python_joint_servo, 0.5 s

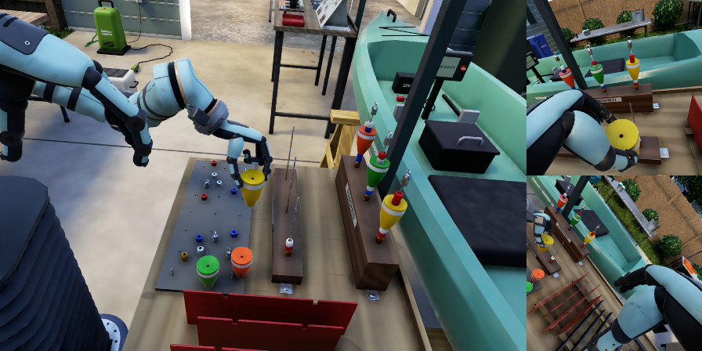R joints 146 91 -99 123 -108 96 -149, 408 -229 446, 0 0 -100, 100 0 0, 81, tips 13 -10 103, 18 89 104, 3 90 105. L joints 63 15 -29 94 54 -111 116, 593 -14 228, 16 -47 -87, -94 -34 1, 25, tips 13 -11 104, 12 -59 105, 5 -37 53. Torso joints 240. Base. Camera 515 -477 616, 15 76 -63, 99 -14 7
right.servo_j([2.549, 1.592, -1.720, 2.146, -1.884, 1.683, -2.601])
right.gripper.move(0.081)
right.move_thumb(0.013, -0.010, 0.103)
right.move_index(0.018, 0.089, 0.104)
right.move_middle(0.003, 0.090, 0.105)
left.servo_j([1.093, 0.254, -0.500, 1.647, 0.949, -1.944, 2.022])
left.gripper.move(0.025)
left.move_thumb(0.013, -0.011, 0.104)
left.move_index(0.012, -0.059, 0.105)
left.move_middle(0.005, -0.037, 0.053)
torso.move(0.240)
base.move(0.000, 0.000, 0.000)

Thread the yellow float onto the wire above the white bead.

right.servo_j([2.550, 1.592, -1.720, 2.147, -1.884, 1.683, -2.600])
left.servo_j([1.287, 0.264, -0.460, 1.304, 0.940, -1.728, 1.820])
left.gripper.move(0.010)
left.move_thumb(0.013, -0.022, 0.103)
left.move_index(0.014, -0.048, 0.102)
